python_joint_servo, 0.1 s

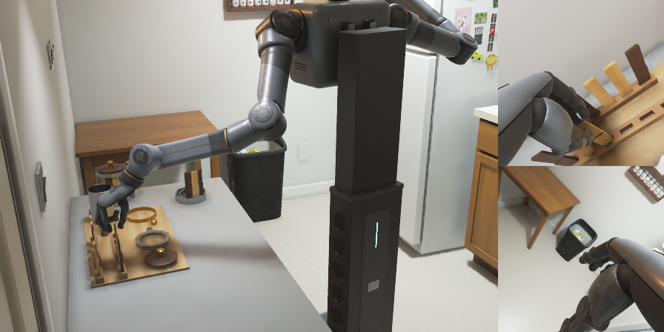R joints -29 61 57 134 80 -89 13, 374 -477 1343, 0 0 -100, 100 0 0, 96, tips 17 -13 122, 29 106 123, 6 107 125, -18 107 121. L joints -35 24 41 83 19 -44 40, 85 754 942, 0 0 -100, -17 -98 1, 15, tips 17 -32 123, 25 -63 124, 6 -63 125, -13 -40 67. Torso joints 893. Base. Camera -1295 1072 1603, 82 -45 -34, -49 -87 -3
right.servo_j([-0.512, 1.061, 0.992, 2.342, 1.401, -1.547, 0.226])
right.gripper.move(0.096)
right.move_thumb(0.017, -0.013, 0.122)
right.move_index(0.029, 0.106, 0.123)
right.move_middle(0.006, 0.107, 0.125)
right.move_ring(-0.018, 0.107, 0.121)
left.servo_j([-0.618, 0.419, 0.712, 1.449, 0.334, -0.771, 0.693])
left.gripper.move(0.015)
left.move_thumb(0.017, -0.032, 0.123)
left.move_index(0.025, -0.063, 0.124)
left.move_middle(0.006, -0.063, 0.125)
left.move_ring(-0.013, -0.040, 0.067)
torso.move(0.893)
base.move(0.000, 0.000, 0.000)

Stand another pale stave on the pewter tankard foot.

left.servo_j([-0.619, 0.418, 0.713, 1.450, 0.332, -0.771, 0.694])
left.gripper.move(0.006)
left.move_thumb(0.017, -0.037, 0.122)
left.move_index(0.025, -0.061, 0.124)
left.move_middle(0.006, -0.061, 0.124)
left.move_ring(-0.013, -0.041, 0.065)
